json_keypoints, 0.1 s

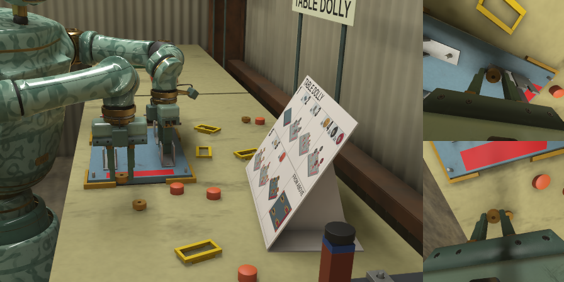R 565 -249 69, 0 0 -100, 87 50 0, 27. L 549 9 44, 0 0 -100, 65 -76 0, 39. Base. Camera 1071 -1131 495, -31 89 -33, 94 33 2
{"right": {"points": [564.9, -249.1, 188.8, 544.4, -260.7, 68.8, 585.1, -237.4, 68.8]}, "left": {"points": [549.7, 8.9, 164.5, 568.1, -13.5, 44.4, 530.2, 31.2, 44.6]}, "base": [0.0, 0.0, 0.000]}

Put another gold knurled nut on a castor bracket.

{"right": {"points": [564.8, -249.0, 188.8, 548.8, -258.2, 68.8, 580.8, -239.9, 68.7]}, "left": {"points": [549.4, 8.8, 163.8, 576.0, -2.5, 43.7, 521.7, 19.7, 43.9]}, "base": [0.1, -0.1, 0.000]}
